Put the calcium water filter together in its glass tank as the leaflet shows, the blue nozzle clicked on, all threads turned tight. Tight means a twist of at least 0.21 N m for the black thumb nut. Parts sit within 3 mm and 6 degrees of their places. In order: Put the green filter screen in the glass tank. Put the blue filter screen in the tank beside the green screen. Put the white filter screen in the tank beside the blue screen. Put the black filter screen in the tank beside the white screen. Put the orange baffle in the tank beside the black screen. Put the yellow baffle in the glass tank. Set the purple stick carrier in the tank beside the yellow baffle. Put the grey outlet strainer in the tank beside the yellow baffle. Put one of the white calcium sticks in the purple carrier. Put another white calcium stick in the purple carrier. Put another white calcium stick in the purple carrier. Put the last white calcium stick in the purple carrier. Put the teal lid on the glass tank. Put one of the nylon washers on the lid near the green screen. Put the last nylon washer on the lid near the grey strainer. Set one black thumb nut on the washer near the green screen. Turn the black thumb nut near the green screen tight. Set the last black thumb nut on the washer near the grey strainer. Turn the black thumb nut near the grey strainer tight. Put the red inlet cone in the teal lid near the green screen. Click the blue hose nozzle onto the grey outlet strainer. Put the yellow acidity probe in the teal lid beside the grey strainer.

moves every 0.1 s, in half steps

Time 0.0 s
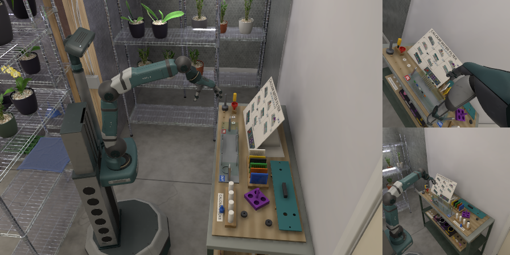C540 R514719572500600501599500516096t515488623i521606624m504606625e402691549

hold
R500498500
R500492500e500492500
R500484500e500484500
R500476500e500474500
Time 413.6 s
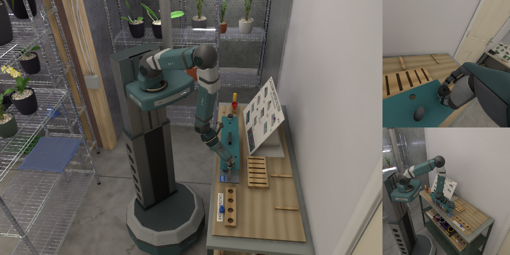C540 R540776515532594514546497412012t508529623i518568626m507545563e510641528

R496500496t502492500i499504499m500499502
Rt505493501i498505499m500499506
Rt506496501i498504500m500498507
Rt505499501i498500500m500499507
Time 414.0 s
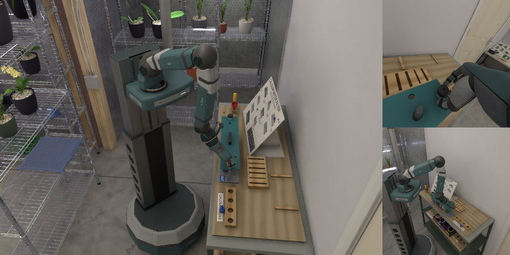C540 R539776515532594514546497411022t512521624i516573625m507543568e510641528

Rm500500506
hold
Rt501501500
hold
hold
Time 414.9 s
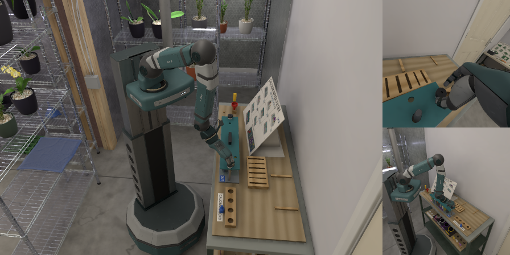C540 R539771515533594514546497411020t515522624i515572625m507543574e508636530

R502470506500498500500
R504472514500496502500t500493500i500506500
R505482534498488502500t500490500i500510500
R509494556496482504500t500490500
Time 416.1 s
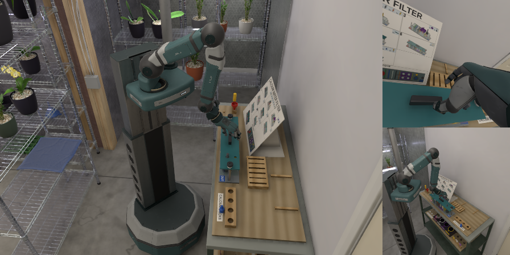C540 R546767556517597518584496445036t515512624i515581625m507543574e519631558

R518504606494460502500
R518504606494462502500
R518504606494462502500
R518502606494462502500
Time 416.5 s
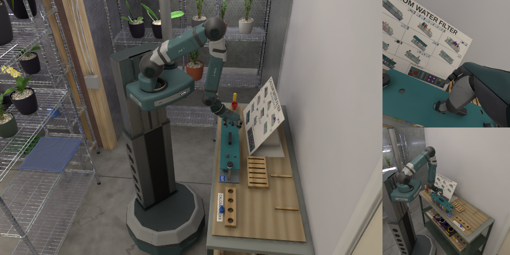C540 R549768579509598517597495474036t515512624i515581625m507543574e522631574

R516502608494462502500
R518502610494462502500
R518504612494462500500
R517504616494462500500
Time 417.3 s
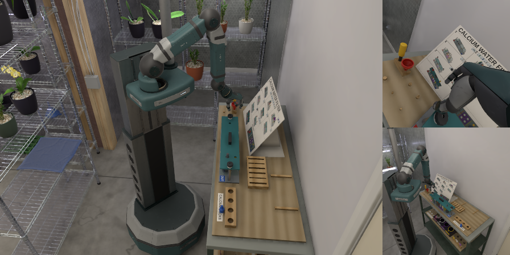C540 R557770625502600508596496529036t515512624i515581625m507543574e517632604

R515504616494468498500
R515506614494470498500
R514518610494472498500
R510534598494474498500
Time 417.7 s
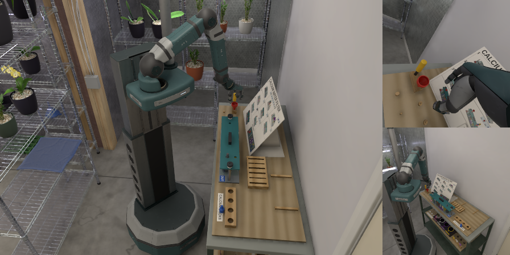C540 R560772648501600503587497549036t515512624i515581625m507543574e514636615

R507546566496484498500
R501550530
R500534508500498500500
hold
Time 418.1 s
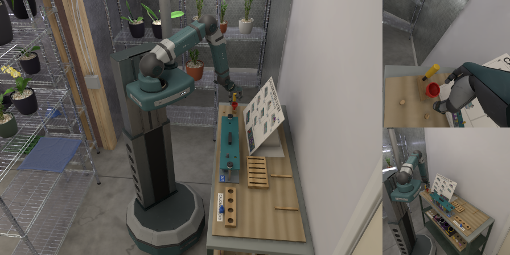C540 R561781657502600501583498556036t515512624i515581625m507543574e515645621

hold
hold
hold
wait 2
R498508510
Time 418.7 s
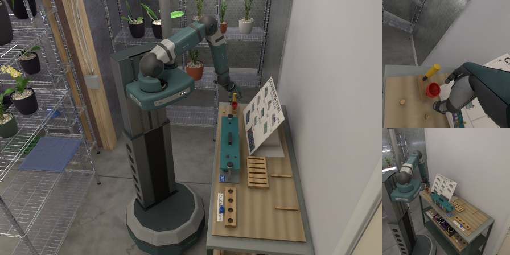C540 R561781657502600501583498556036t515512624i515581625m507543574e515646621

R498518518500498500500
R500524520500496500500
R500522514
R500520506
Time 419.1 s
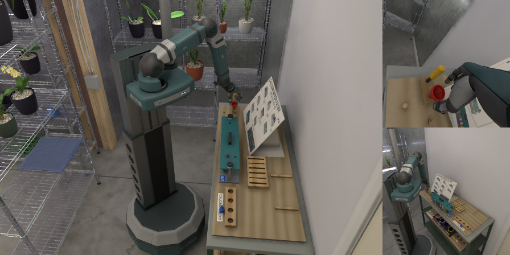C540 R561785660502600501582498558036t515512624i515581625m507543574e515650623

R498518502
R498518500
R498516500
R500508500
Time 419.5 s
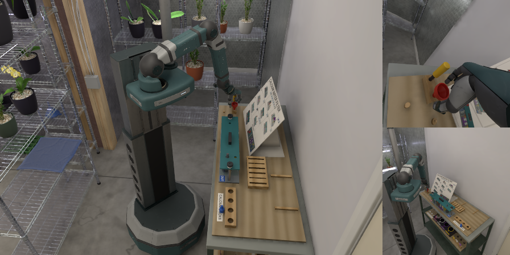C540 R561789660502600501582498558036t515512624i515581625m507543574e516653624

R500502500
hold
Rt500506500i500495500
hold
Ri500495500
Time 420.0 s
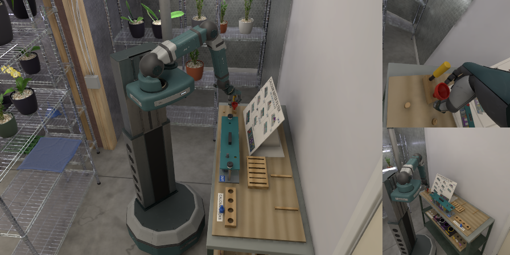C540 R561789660502600501582498558032t515514624i515579625m507543574e516654624

Rt500504500i500495500
Rt500504500i500495500
Ri500495500
Rt500504500i500495500
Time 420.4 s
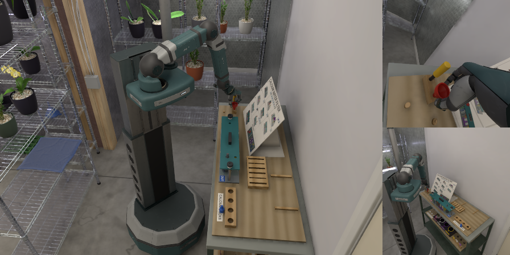C540 R561789660502600501582498558025t515519624i515574625m507543574e516654624

Rt500502500i500497500
Rt501506499i501494499m500500498
Rm500500497
Rt501508499i501492499m500500497
Rm500500497
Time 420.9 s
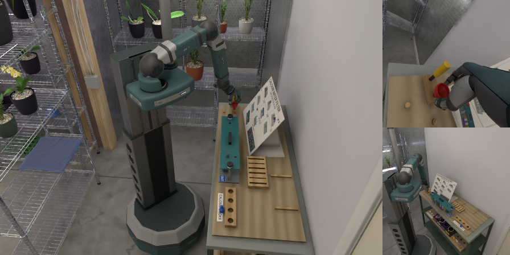C540 R561789660502600501582498558023t515520624i516572626m507543571e516654624

Ri500493499m500500497
Rt500507499m500500497
hold
R500488500m500500497
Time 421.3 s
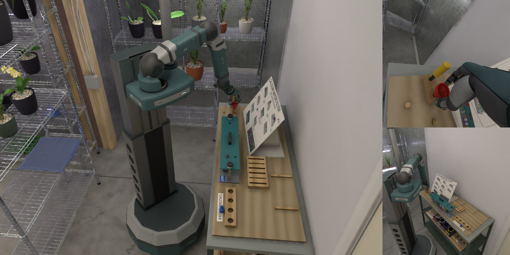C540 R561789660502600501582498558022t515520624i515572626m507543568e516654624

R500468500
R498456498
R496460496m500501498
R492466492
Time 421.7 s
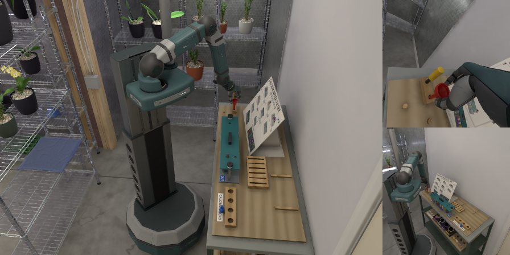C540 R560781660502600501582498558023t515520624i515572626m507544565e515647623

R486468486
R473460471500502500500
R455444455
R445432445500504500500
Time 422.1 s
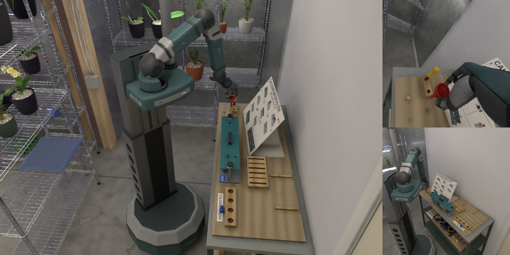C540 R553772653502600501582497557023t515520624i515572626m507544564e512637620

R441426441
R441426441500504502500
R441426441500504502500
R447434447500504502500
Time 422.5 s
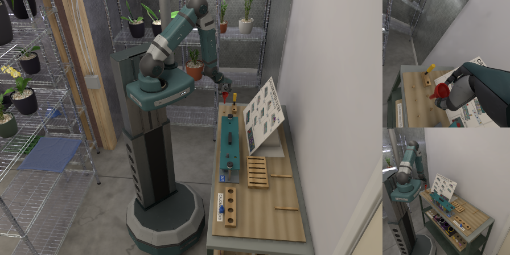C540 R541756641502600502584497554023t515520624i515572626m507544564e503620612

R457448457
R473468471498502502500
R488486486
hold
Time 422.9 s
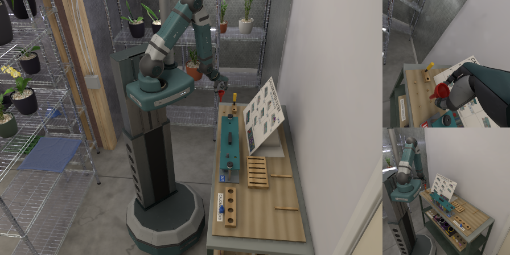C540 R536750636501600501585498553023t515520624i515572626m507544564e498612607

R502500502500500500500
hold
R500500500 B500500496
B500500484
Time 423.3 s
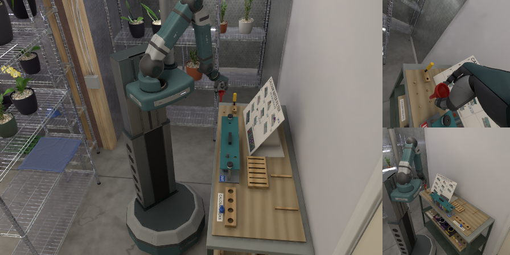C540 R537750636501600501585498553023t515520624i515572626m507544564e498612607

B500500466
B500500449
R500500496 B500500438
B500500432
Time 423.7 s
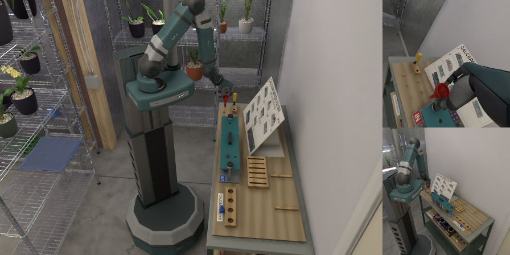C540 R542751623502600501591498541023t515520624i515572626m507544564e500612599

B500500432
B500500437
B500500448
B500500463
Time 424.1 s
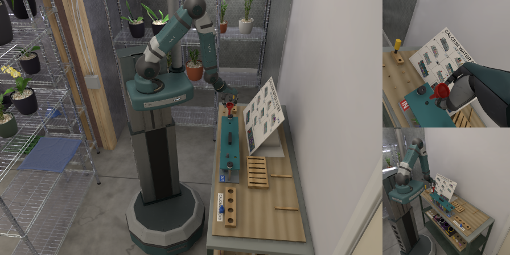C540 R547751602502600501597498523023t515520624i515572626m507544564e501612588

R500498502 B500500482
hold
R500500502
hold
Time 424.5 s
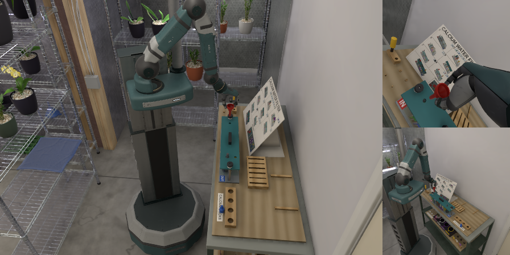C540 R547751600502600500598498521023t515520624i515572626m507544564e501612586

hold
hold
R500520500
R500540500
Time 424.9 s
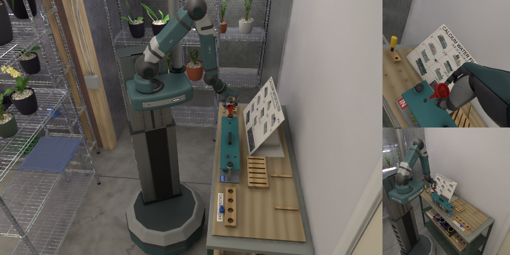C540 R547753600502600501598498521023t515520624i515572626m507544564e502613587

R500548498
R502542498
R500526498
hold
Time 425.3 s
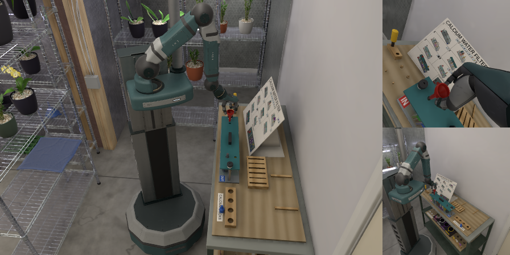C540 R547760600502600500598498521023t515520624i515572626m507544564e508621588

hold
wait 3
Rt499507499
hold
hold
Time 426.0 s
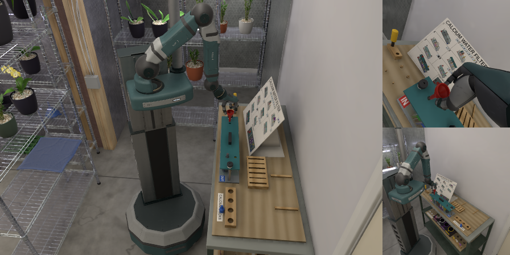C540 R547760600502600500598498521023t514520624i515572626m507544564e509621588

R500508500500500498500
R502516500
R502516500
R500510500
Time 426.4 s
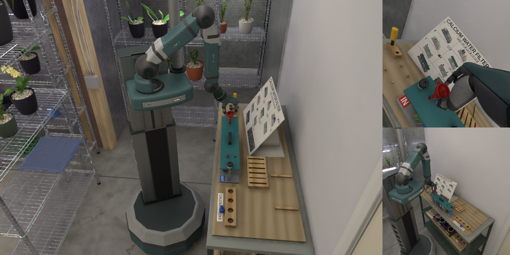C540 R548763600502600500598498521023t514520624i515572626m507544564e510623588

R498512498
R500514500
hold
hold
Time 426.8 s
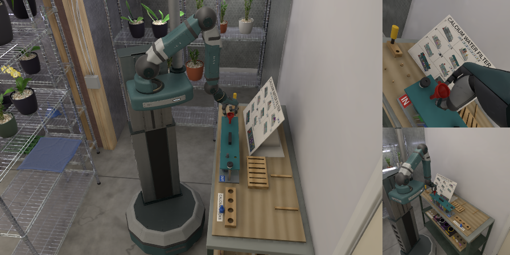C540 R548765600503600500598497521023t514520624i515572626m507544564e512625589

hold
R498500498
hold
Rt502507499
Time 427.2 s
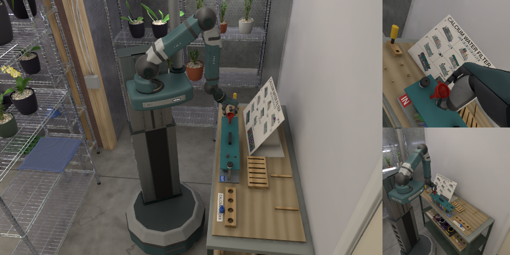C540 R548765600503600500598497521023t514520624i515572626m507544564e512625588

hold
R498500500
hold
hold
hold
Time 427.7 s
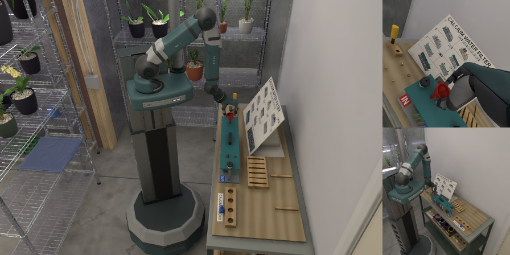C540 R547765600503600500598497521023t515520624i515572626m507544564e512625588

R500516500
R500530500
R500532500
R500526500
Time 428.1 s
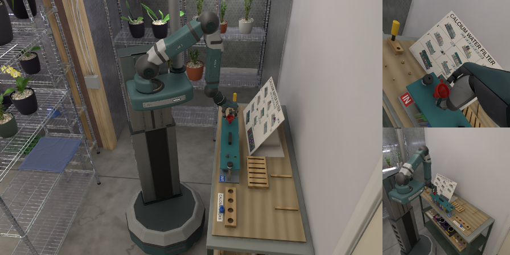C540 R547771600502600500598498521023t515520624i515572626m507544564e515630589

R498520498
R500514498t500505499i501495499
R500508500t500502500i500498500
Rt500499500i500501500
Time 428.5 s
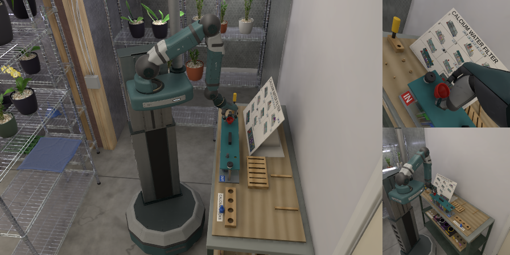C540 R547773600502600500598498521024t515519624i515572626m507544564e517633589

Rt500497500i500503500
Rt500495500i500505500
Rt500493500i500508500m500499504
Rt500497500i500505500m500499507
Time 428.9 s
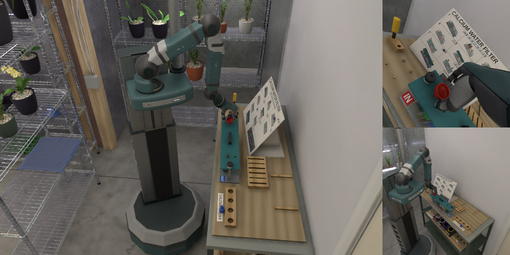C540 R547773600503600500598497521032t515514624i515579626m507544566e517633589

Rm500499507
Rm500500506
hold
hold
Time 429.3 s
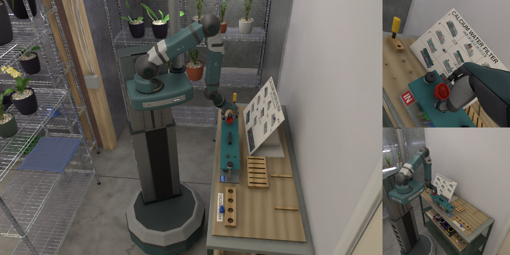C540 R547773600503600500598497521032t515514624i515580626m507543573e517633589

R500486500m500500501
R500474500
R500468500
R498470498
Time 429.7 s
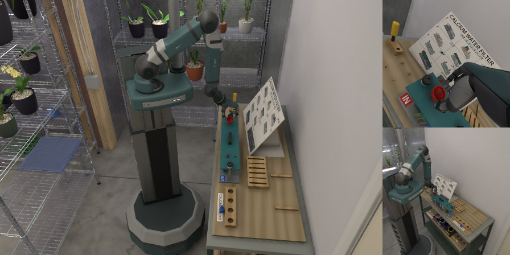C540 R547769600503600500598497521032t515514624i515580626m507543574e515629589

R498472492500502500500
R498476480500506500500t500506500i500494500
R497486458500512500500t500512500i500488500
R493498434500518500500t500512500i500488500
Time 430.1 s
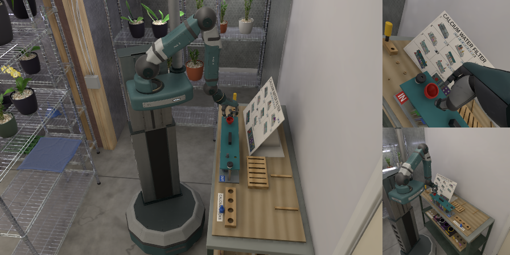C540 R547764594503600500599497515022t515521625i515572626m507543574e512625586

R492504412500524500500t501504499i501495499
R490506396500528500500t500502500i500497500
R490506388500530500500i500496499
R491506384498532500500t500504499i500493499m500500498
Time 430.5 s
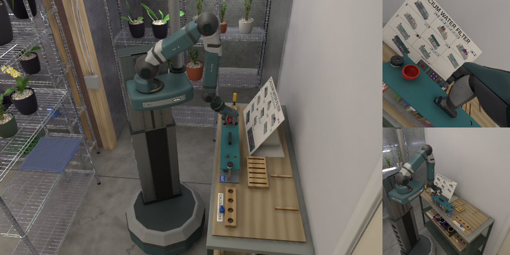C540 R545765573503600500600497495015t515525624i515567625m507543574e514625573

R489508384498532500500t500501500i500498500m499500501
R487508384498532500500t501505499i501496499m500500499
R487506384498532500500t500501500i500501500m500500501
R485506382500532500500t500500501i500503500
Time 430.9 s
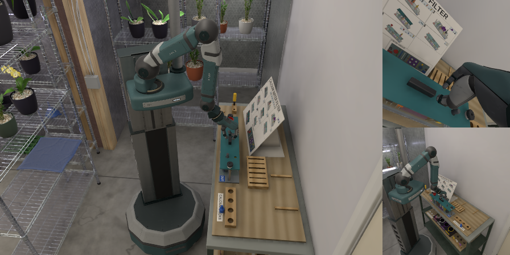C540 R543767550503600500596497472010t515528624i516563625m507543573e512627557

R483506384500532500500i499504501m500500501
R481506384498530500500
R479506385498528500500
R477506385498528500500
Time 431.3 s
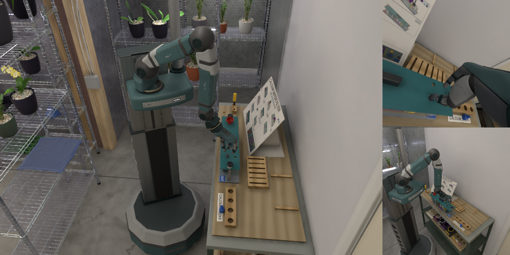C540 R540768530503600499589497454013t515527625i515567626m507543574e508628542

R475506385500528500500
R473506385500528500500
R470506387500526500500
R468506387498526500500
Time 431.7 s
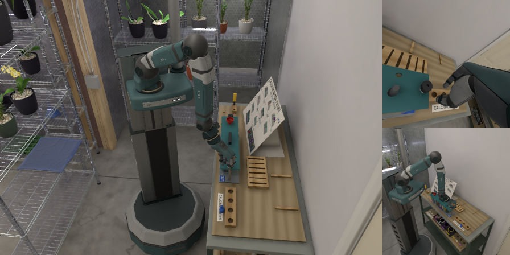C540 R534770504502600499576498436013t515527625i515567626m507543574e501630529

R466506387498524500500
R466508389500524500500
R466512391500522500500
R468522395500520500500
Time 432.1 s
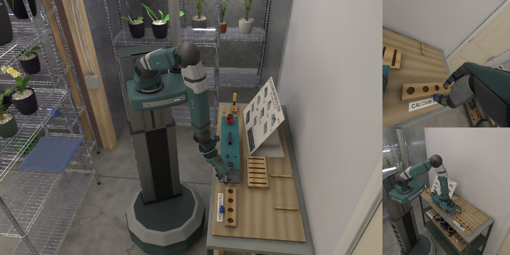C540 R528772482502600498564498424013t515527625i515567626m507543574e494634518

R472546409498516500500
R476570431498512500500
R485574460
R492562484500502500500
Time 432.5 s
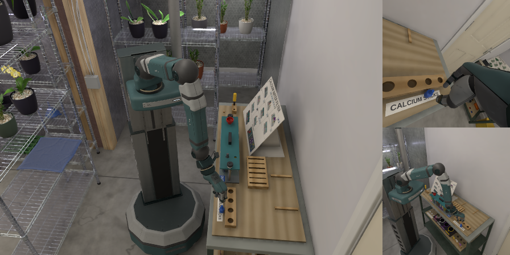C540 R524785469501600498559498419013t515527625i515567626m507543574e491646509

R496534496
R498512500
hold
hold
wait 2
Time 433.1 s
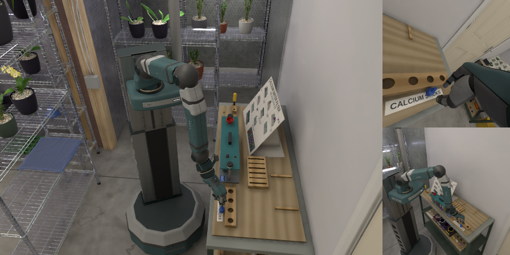C540 R524788469501600498559498419013t515527625i515567626m507543574e492651508

hold
R510510498
R520522494500498500500
R520528494
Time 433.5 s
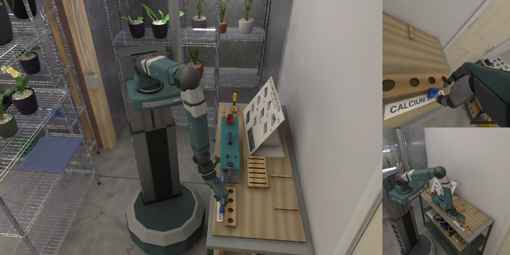C540 R527791469501600498559498420013t515527625i515567626m507543574e493653508

R514526496500498500500
R506528500
R502528500
R500526500
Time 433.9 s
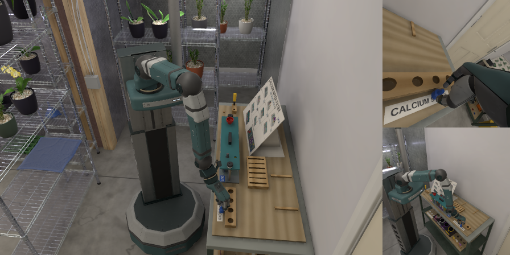C540 R528796468501600498560498420013t515527625i515567626m507543574e494659507

R500518500
R500510500
hold
hold
Rt500507500i500495500
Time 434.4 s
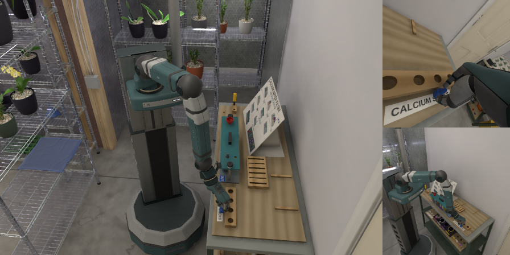C540 R528799468501600498560498420013t515527625i515567626m507543574e495661507

hold
Rt500507500i500494500
Rt500506500i501494500
Rt500506500i501494500
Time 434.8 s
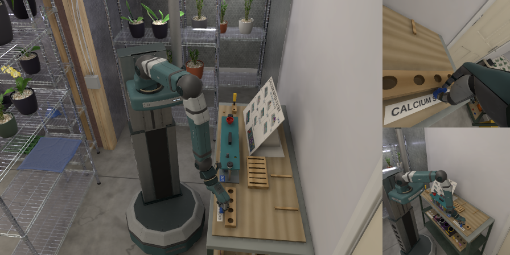C540 R528799468501600498560498420003t515534625i515561626m507543574e495661507

Rt500506500i501494500
Rt500502499i500497499
Rt501506498i501494498m500500499
Ri501494497m500500497
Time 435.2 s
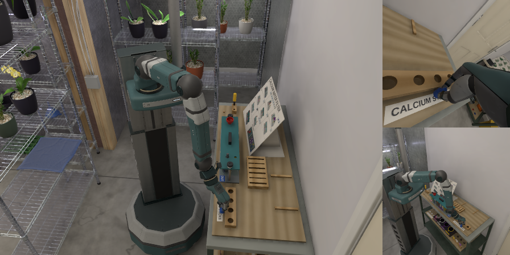C540 R528799468501600498560498420000t515536625i516559626m507543574e495661507

Rt500508498i501493498
Rm500500497
Rm500500497
hold
